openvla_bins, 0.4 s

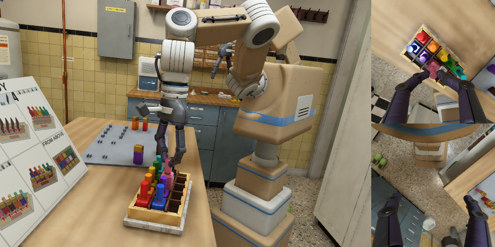R 181 -237 1203, -10 96 27, -68 13 -72, 126, tips 0 -74 146, 0 74 147. L -40 85 571, -10 96 26, -61 -26 74, 11, tips 0 15 146, 0 -13 146. Base. Camera 1223, 10 -96 -27

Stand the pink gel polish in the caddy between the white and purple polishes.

128 128 128 128 128 128 255 128 128 128 128 128 128 126 134 131 128 128 128 0 128 128 128 128 128 128 128 128 128
